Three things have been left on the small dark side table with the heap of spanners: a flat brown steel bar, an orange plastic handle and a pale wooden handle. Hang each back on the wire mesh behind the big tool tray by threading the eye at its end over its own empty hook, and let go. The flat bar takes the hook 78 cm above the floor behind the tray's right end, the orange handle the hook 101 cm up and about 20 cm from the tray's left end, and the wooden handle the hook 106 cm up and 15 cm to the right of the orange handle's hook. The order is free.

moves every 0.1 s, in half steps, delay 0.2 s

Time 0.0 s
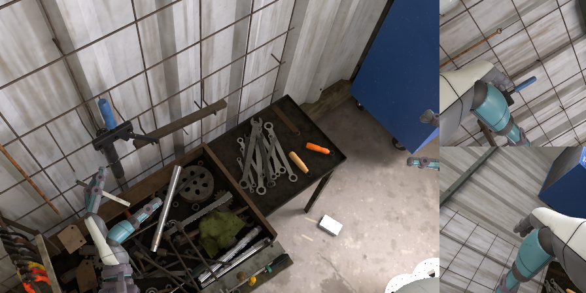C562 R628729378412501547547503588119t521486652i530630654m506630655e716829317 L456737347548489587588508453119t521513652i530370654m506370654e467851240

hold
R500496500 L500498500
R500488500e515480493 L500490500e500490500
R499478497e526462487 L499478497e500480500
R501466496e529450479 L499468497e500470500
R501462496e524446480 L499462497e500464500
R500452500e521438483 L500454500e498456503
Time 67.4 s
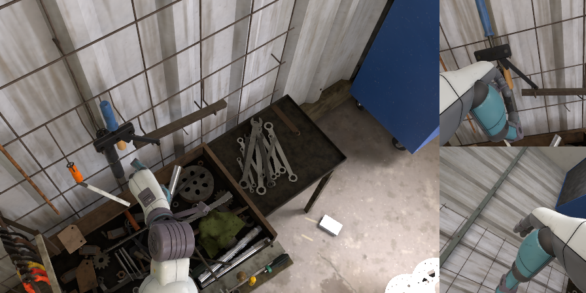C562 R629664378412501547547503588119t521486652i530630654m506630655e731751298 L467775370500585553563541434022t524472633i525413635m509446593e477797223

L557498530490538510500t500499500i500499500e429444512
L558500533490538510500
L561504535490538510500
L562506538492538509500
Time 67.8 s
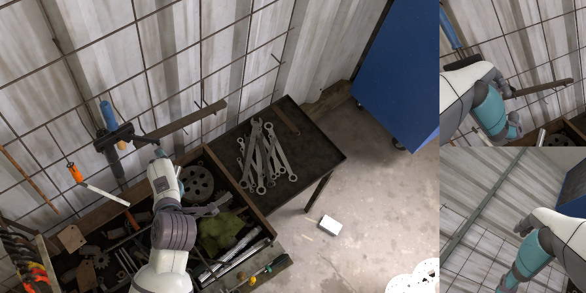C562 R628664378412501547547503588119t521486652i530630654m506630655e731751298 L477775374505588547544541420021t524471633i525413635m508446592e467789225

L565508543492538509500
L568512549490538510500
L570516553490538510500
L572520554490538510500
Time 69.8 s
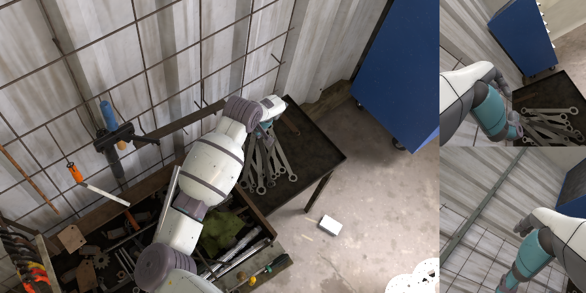C562 R628664378412501547547503588119t521486652i530630654m506630655e731751299 L552805432504600508432509428021t524471633i525413635m508446592e480774313

L565560579498514506500
L561558576499514504500
L558552571498512503500
L548546560499510504500
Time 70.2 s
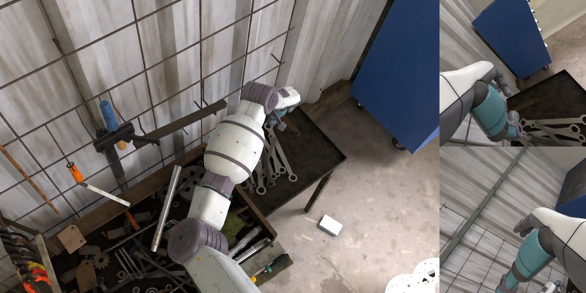C562 R628664378412501547547503588119t521486652i530630654m506630655e731751299 L564815446502600505425505434021t524471633i525413635m508446592e494773324

L539536549499508504500
L528530537501506503500
L519520525501504503500
L510512514
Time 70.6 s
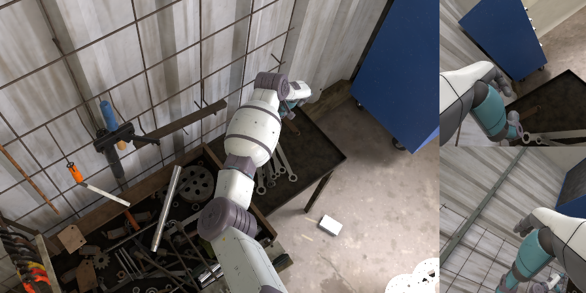C562 R629664378412501547547503588119t521486652i530630654m506630655e731751299 L575824458500600503419502441021t524471633i525413635m508446592e515768338

hold
hold
hold
hold
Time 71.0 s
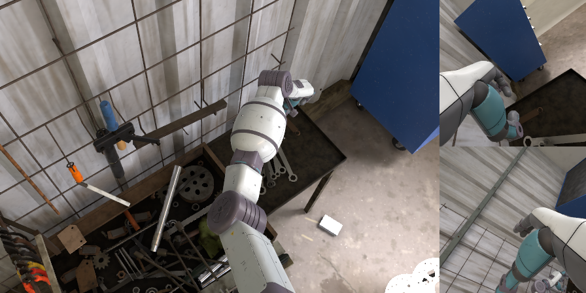C562 R629664378412501547547503588119t521486652i530630654m506630655e731751298 L576826460499600504419501442021t524471633i525413635m508446592e518767340

hold
L497500501
hold
hold
hold
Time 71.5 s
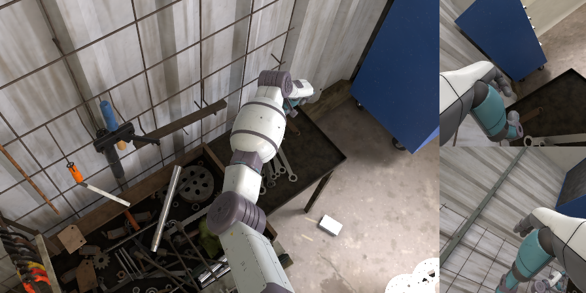C562 R629664378412501547547503588119t521486652i530630654m506630655e731751298 L576826460499600504419501442021t524471633i525413635m508446592e518767340

hold
R502508501 L501510498
R501522503e504518501 L499528497498500499500e507528497
R501540506497500501500e505534506 L499546494e507556497
R501554506e505548511 L499560494497500501500e505574496
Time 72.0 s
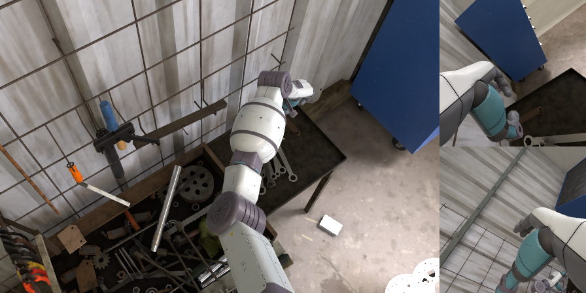C562 R629666378412501547547503588119t521486652i530630654m506630655e732752298 L576828460499600504419502442021t524471633i525413635m508446592e519768339

R499556504e504554508 L500558500e504570498
R498552499e504552505 L502554501e506564499
R499546497e503548507 L502544501e503558499
R499538497e503542509 L502536501e500554500
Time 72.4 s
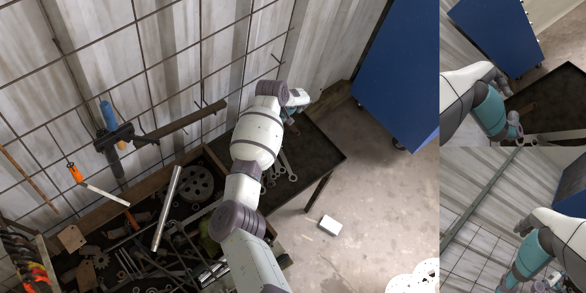C562 R629678379412501547547504588119t521486652i530630654m506630655e732763299 L576841459499600502419501441021t524471633i525413635m508446592e520783339

R500538500e503540509 L499538502e500554500
R500540500e502542508 L502542501e500554500
R501542498e503544507 L501538503e500552500
R499542497e504544505 L501540503502500501500e500552500
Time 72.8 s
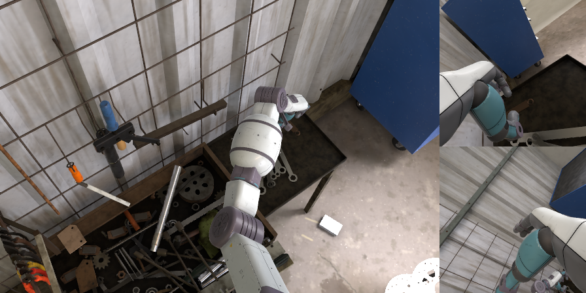C562 R629685379412501547547504588119t521486652i530630654m506630655e733769301 L576847459499600503419501441021t524471633i525413635m508446592e520791339

R499540497503500499500e504542505 L501536503e503552499
R499532497e502536511 L502530501e502550501
R499518497e501522513 L501516503e500538500
L499504504e502518501
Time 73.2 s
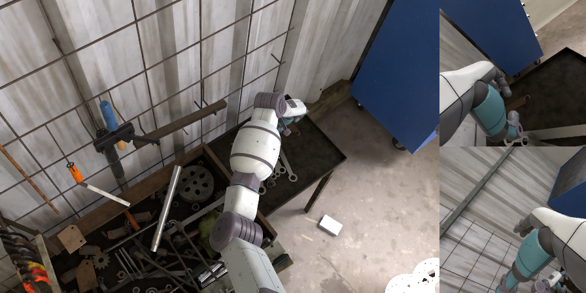C562 R629694378412501547547503588119t521486652i530630654m506630655e734780302 L576856460499600503419501442021t524471633i525413635m508446592e520804339

L501496503501500498500e503504499
hold
L499504497500500500500
hold
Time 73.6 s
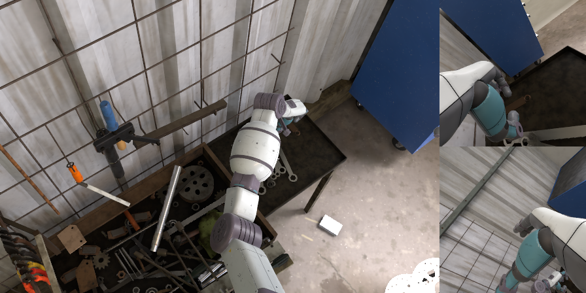C562 R628694378412501547547503588119t521486652i530630654m506630655e734780304 L576855460500600504419502441021t524471633i525413635m508446592e520806339

L499504502
R500500500 L504510515
L510518531
L515526545
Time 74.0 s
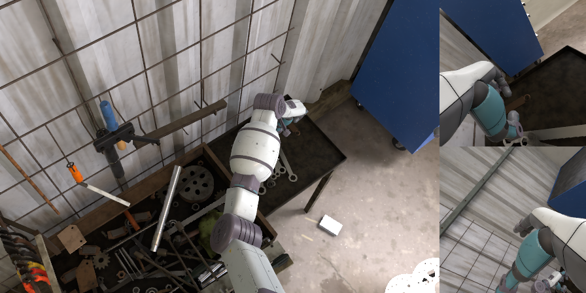C562 R628694378412501547547503588119t521486652i530630654m506630655e734781304 L576856461499600504419502441021t524471633i525413635m508446592e521806340

L516526547
L513522541
L511516530
L506508516
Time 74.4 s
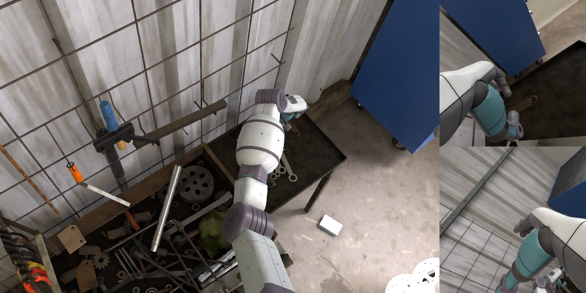C562 R628694378412501547547503588119t521486652i530630654m506630655e734780304 L579862470500600503419501441021t524471633i525413635m508446592e531799347

L503504507502500501500
hold
hold
L500500500
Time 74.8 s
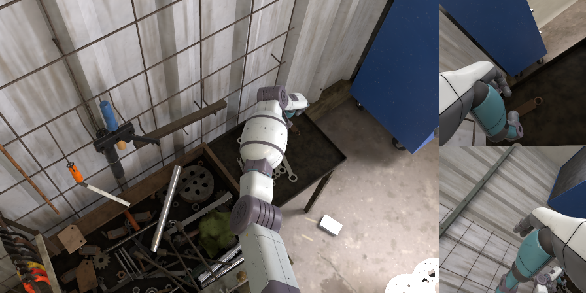C562 R629694378412501547547503588119t521486652i530630654m506630655e734780304 L580863472499600504419501442021t524471633i525413635m508446592e533796349

hold
hold
L503500499
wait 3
L497516501
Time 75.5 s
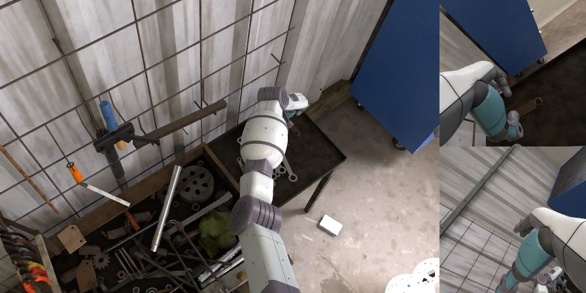C562 R629694378412501547547503588119t521486652i530630654m506630655e734780304 L580862472499600504419501442021t524471633i525413635m508446592e534796349

L496530502
L496542502500502500500
L498538503
L498534499
L498524499
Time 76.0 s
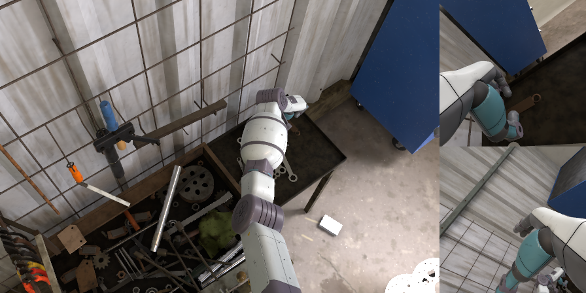C562 R628694378412501547547503588119t521486652i530630654m506630655e734780304 L580868472499600504418501442021t524471633i525413635m508446592e536795350

L497514501
hold
hold
hold
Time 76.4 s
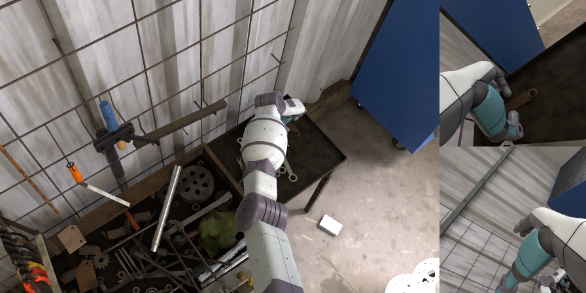C562 R628694378412501547547503588119t521486652i530630654m506630655e734780304 L579873472499600504418501442021t524471633i525413635m508446592e538794351

L500502500
L500504500
L500508500
L500508500
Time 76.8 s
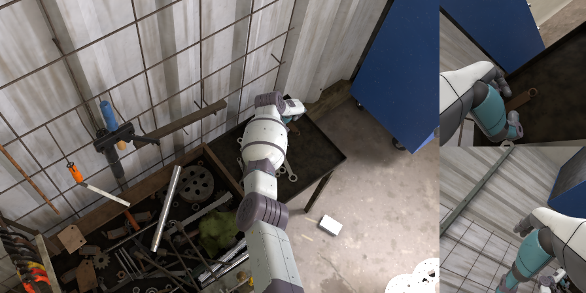C562 R628694378412501547547503588119t521486652i530630654m506630655e734781304 L579873472499600504418501442021t524471633i525413635m508446592e538794351

L501508498
L501508498i500500501
hold
L500510500
hold
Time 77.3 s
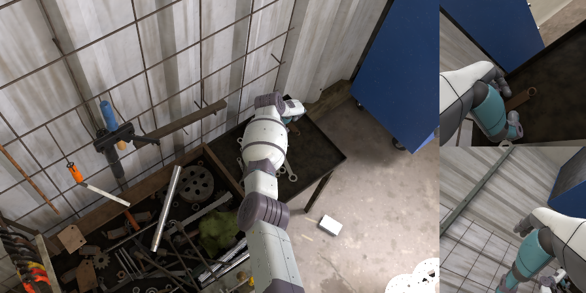C562 R628694378412501547547503588119t521486652i530630654m506630655e734781304 L579874472499600504418502442021t524471633i525413634m508446592e538794351

hold
hold
L499508497t500497500i500502501
Lt500495500i500504501
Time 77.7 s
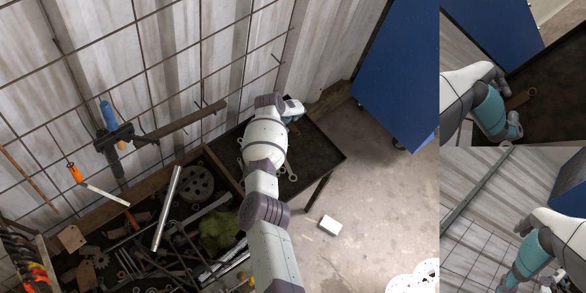C562 R629694378412501547547503588119t521486652i530630654m506630655e734781304 L579874473500600504418502442020t524471633i525414634m508446592e539794351

L499510497
Li500504501
Li500504501
Lt500498500i500504501
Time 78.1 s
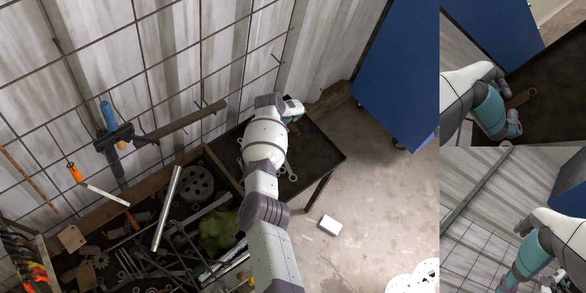C562 R629694378412501547547503588119t521486652i530630654m506630655e734781304 L579874473500600504418502442014t524466633i526418634m508446592e539794351

Lt500498500i500504501
Lt500497500i500504501
Lt500497500i500504501
Li500499501
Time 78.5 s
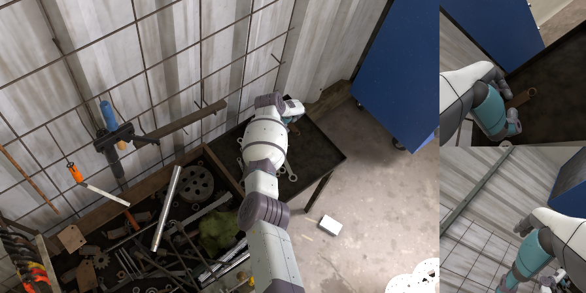C562 R629694378412501547547503588119t521486652i530630654m506630655e734781304 L579874473500600504418502442009t524464633i526422634m508446592e539794351

Lt500499499i500501499
Lt501494497i501507497m501500497
L498508499t501490496i502512496m501500496
Lt501488495i502513495m500500496
Lt501487495i502513495m500500496
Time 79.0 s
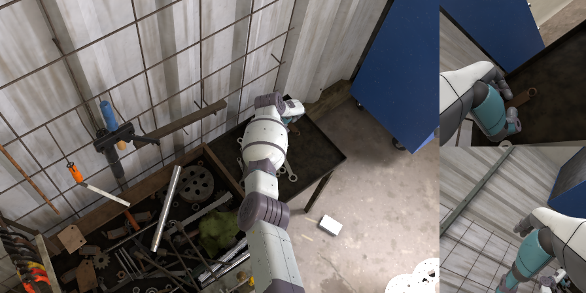C562 R629694378412501547547503588119t521486652i530630654m506630655e734781304 L579874473499600504418502442008t524463632i526423634m509446591e539794351

Lm500500496
Lm500500496
Lm500500496
hold
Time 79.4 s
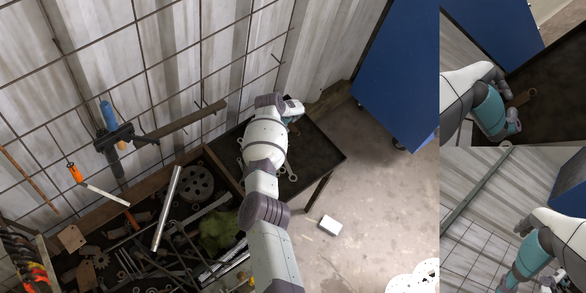C562 R629694378412501547547503588119t521486652i530630654m506630655e734781304 L579874473499600504418502442008t524463633i526423635m509446585e539794351

L498506499m500500496
L498496499
L498480496
L500458493t502486494m500498499
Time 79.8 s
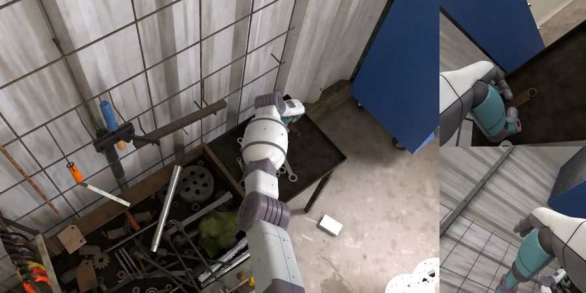C562 R629694378412501547547503588119t521486652i530630654m506630655e734781304 L579874473499600504418502442008t524463633i526423635m509446581e539794351

L499440487
L494430477498506506500
L487428469496512512500
L479444471495520518500
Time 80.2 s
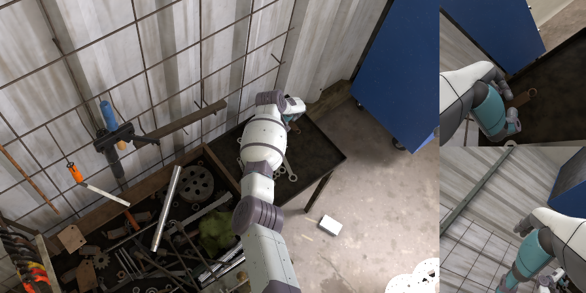C562 R629694378412501547547503588119t521486652i530630654m506630655e734781303 L579865471499600504418501442009t524463633i526423635m509444579e532798348

L474462475493526524500
L472476478492528526500
L470480480492528529500
L469484478492528529500
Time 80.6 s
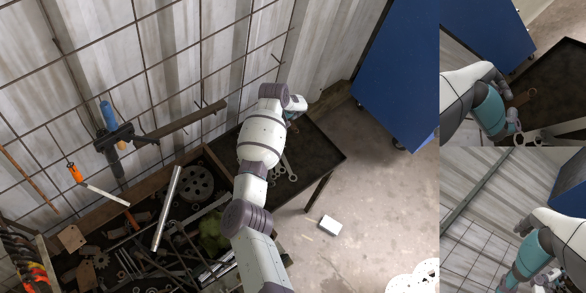C562 R628694378412501547547503588119t521486652i530630654m506630655e734781304 L574855465485599503412488455009t524463633i526423635m509444579e526796348

L470482480492528529500
L470484480492528526500
L470484480491528528500
L470484480492528529500
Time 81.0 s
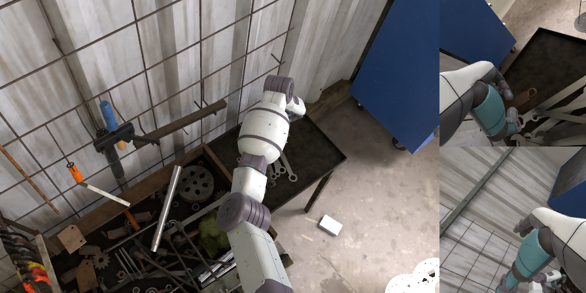C562 R628694378412501547547503588119t521486652i530630654m506630655e734781304 L567852461467594504409469473009t524463633i526423635m509444579e525792350

L470484480492528529500
L467486477492528529500
L469484478493526527500
L469484478493526527500
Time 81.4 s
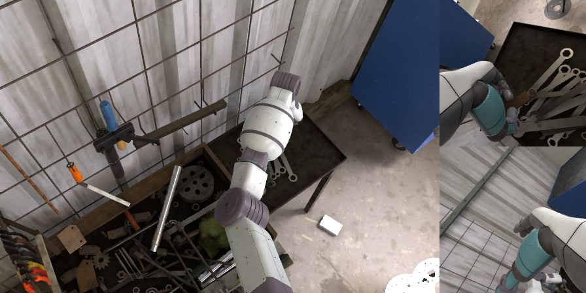C562 R629694378412501547547503588119t521486652i530630654m506630655e734781304 L560848457451587508413451492009t524463633i526423635m509444579e523789352

L469484478492528529500
L469486478492528529500
L470486477492526529500
L468486476492526529500
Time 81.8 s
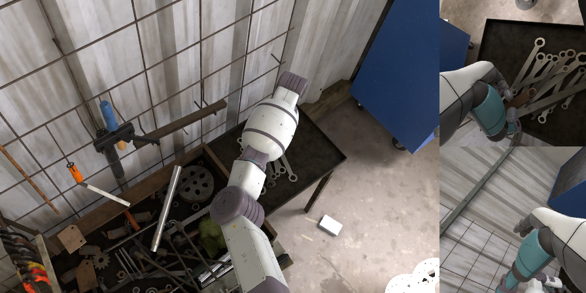C562 R629694378412501547547503588119t521486652i530630654m506630655e734781303 L554845453439578515422437508009t524463633i526423635m509444579e520788352

L465486476492526529500
L467488477493528527500
L467488477493528527500
L465486476492526529500
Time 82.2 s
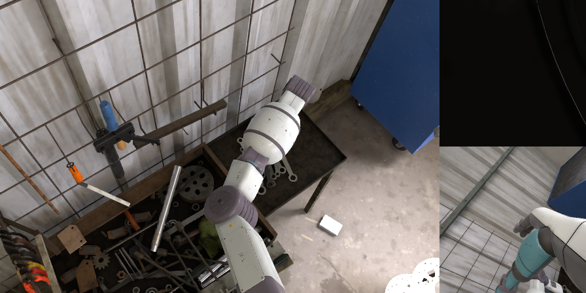C562 R628694378412501547547503588119t521486652i530630654m506630655e734781303 L546842448428564526442423526009t524463633i526423635m509444579e514787351

L465486476492526529500
L465486476493526527500
L465488476493526527500e462486491
L465486476493526527500
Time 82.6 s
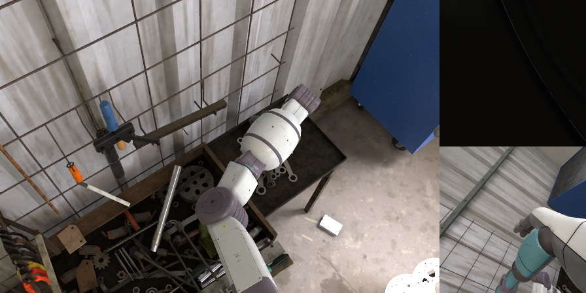C562 R629694378412501547547503588119t521486652i530630654m506630655e734781304 L540839445423552537461416537009t524463633i526423635m509444579e509786349

L465486476493526527500
L467488474493526527500
L464486475492526529500
L465486476492526529500
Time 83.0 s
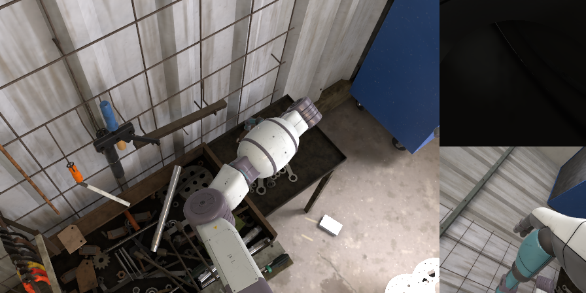C562 R629694378412501547547503588119t521486652i530630654m506630655e734780303 L533836440423539551485412545009t524463633i526423635m509444579e501784347

L463486477495526528500
L463486477495526528500
L463486477493526527500
L464486478493526527500
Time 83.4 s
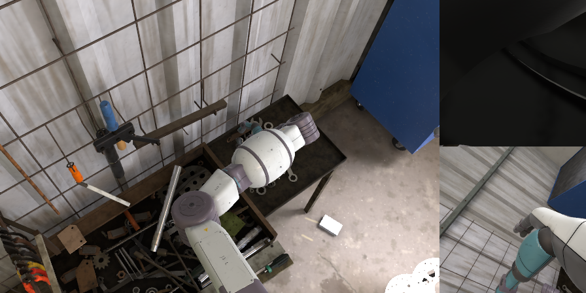C562 R629694378412501547547503588119t521486652i530630654m506630655e734780303 L525832436429525565515414549009t524463633i526423635m509444579e489780343

L461486476493526527500
L458488476495526525500
L452492479495524525500
L441502484497520522500
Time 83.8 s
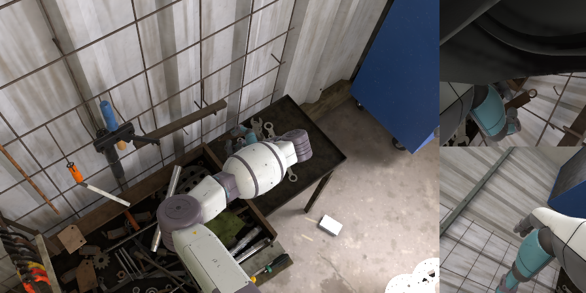C562 R629694378412501547547503588119t521486652i530630654m506630655e734780303 L519830432437517576537420548009t524463633i526423635m509444579e482777340

L433512488497516518500
L431522494499510509500
L438524498
L451522500
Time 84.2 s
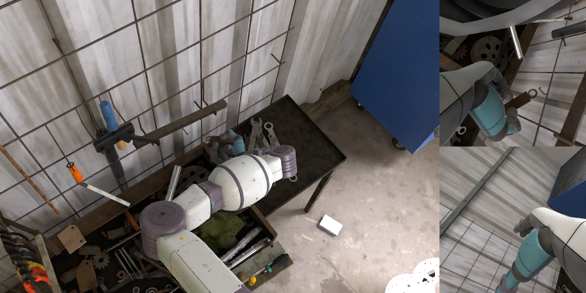C562 R629694378412501547547503588119t521486652i530630654m506630655e734780303 L506830429448509585556429543009t524463633i526423635m509444579e470773332

L466516501
L480508501
hold
L500500500
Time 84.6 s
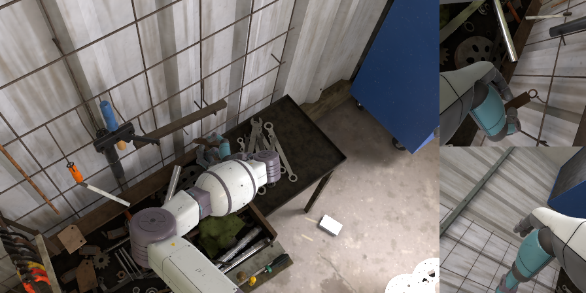C562 R628694378412501547547503588119t521486652i530630654m506630655e734780303 L497834429448509585557429542009t524463633i526423635m509444579e466772329

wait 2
L490502510501496503500
L484504520499494504500
L481506528499492504500
L483506525501494503500i502513493e514500515
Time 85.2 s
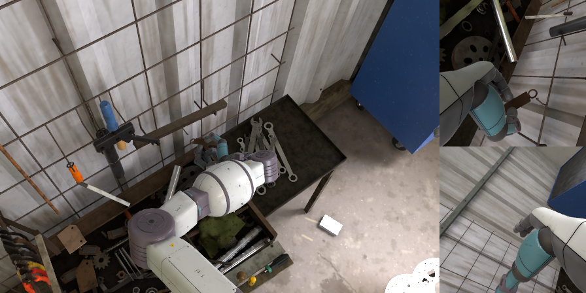C562 R628694378412501547547503588119t521486652i530630654m506630655e734780303 L496834430448509585557429542009t524463633i526423635m509444579e467773329

L486506520e511498512
L488504514
L489506512500500500500
L489508512
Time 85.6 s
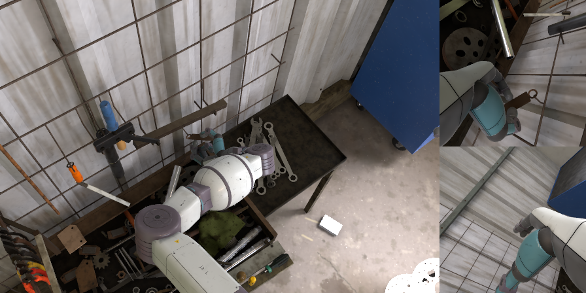C562 R628694378412501547547503588119t521486652i530630654m506630655e734780303 L492836435444507583557431545009t524463633i526423635m509444579e470773332

L488508514501498503500
L487504515499498504500
L488502514500496507500
L489502512499496509500
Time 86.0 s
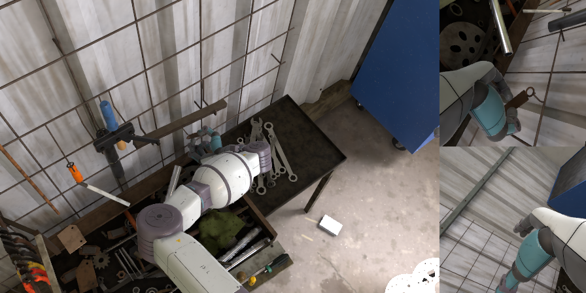C562 R628694378412501547547503588119t521486652i530630654m506630655e734780303 L490837438443506582557431545009t524463633i526423635m509444579e472774333

L492504509496498509500
L488502506494498513500
L483502503491498516500
L480504501486498520500
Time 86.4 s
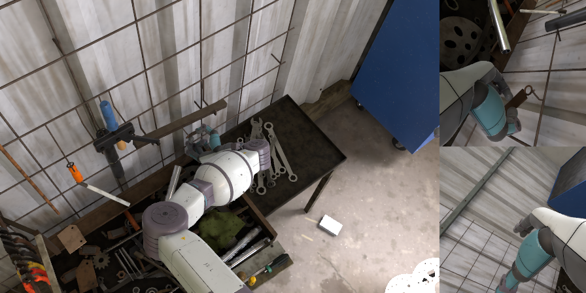C562 R629694378412501547547503588119t521486652i530630654m506630655e734780303 L489838440442504581561436547009t524463633i526423635m509444579e475775335

L481506499484498523500
L481506499483498525500
L485506497482498526500
L489506495483500525500
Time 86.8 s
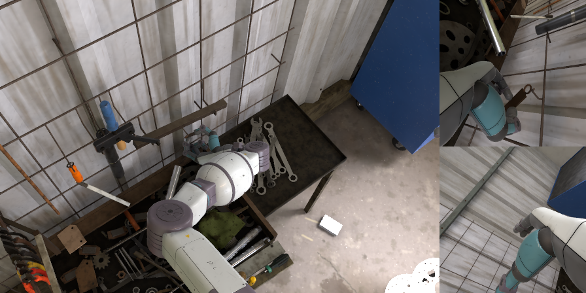C562 R629694378412501547547503588119t521486652i530630654m506630655e734780303 L486839439441503580567447552009t524462632i526422636m509444579e477776336

L492504494486500520500
L491504496489498516500
L494502498492498512500
L497502498494498508500
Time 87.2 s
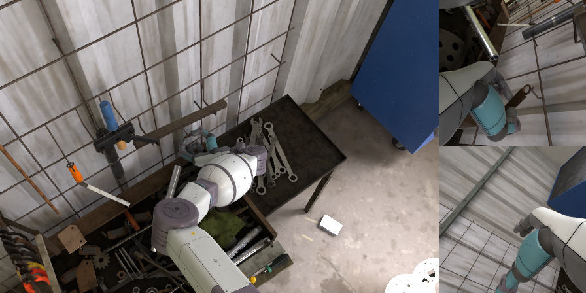C562 R629694378412501547547503588119t521486652i530630654m506630655e734780303 L484840439440501580575465557009t524462633i526423635m509444579e479777338

hold
L500500500499500502500
hold
L500500500
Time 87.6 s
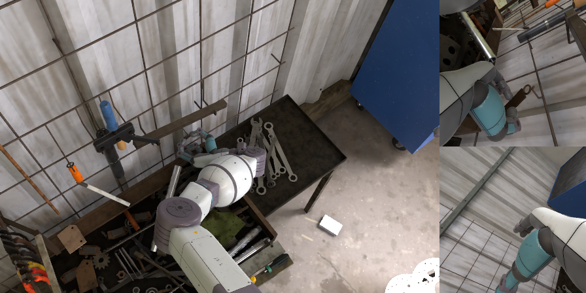C562 R628694378412501547547503588119t521486652i530630654m506630655e734780303 L483841438439501579576472559009t524462633i526423635m509444579e481778339

hold
L502500497497500501500t502488495i503515492
L506498492494500498500
L508498488491502499500
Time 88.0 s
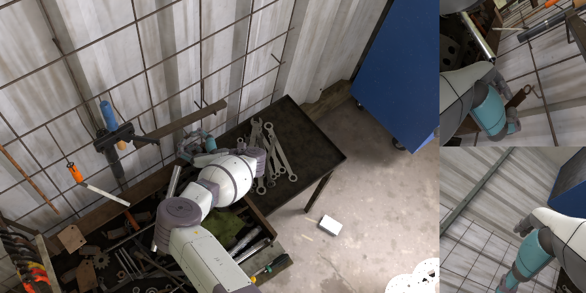C562 R628694378412501547547503588119t521486652i530630654m506630655e734780303 L483841438439501579576472559009t524462633i526423635m509444579e481778339

L509498487491502499500
L507498486491502499500
L508496488492502497500
L506492492492502497500
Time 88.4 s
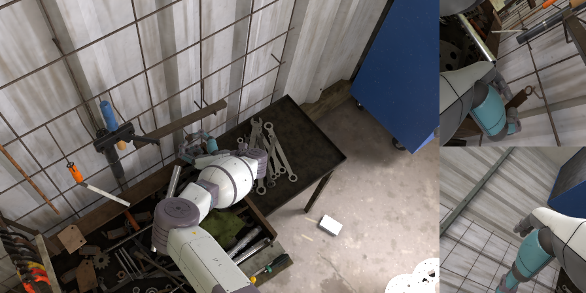C562 R628694378412501547547503588119t521486652i530630654m506630655e734780303 L484841436440505580577475559009t524463634i526424635m509444579e480777338

L507490493492502494500
L506488495492502494500
L506486495492504494500
L503488495492504494500
